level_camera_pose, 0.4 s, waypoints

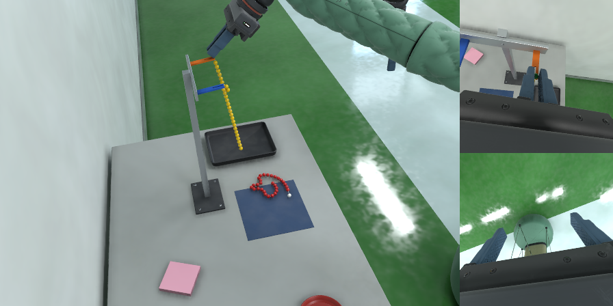R 395 662 1189, 0 100 0, 0 0 100, 110. L -82 479 956, -71 70 -8, -11 0 99, 9. Camera 879, -6 64 77, 100 9 0
R599666547500600500500500600110 L479620489429570492489500599009

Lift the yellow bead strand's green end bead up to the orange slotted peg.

L475621488429570492489500599006
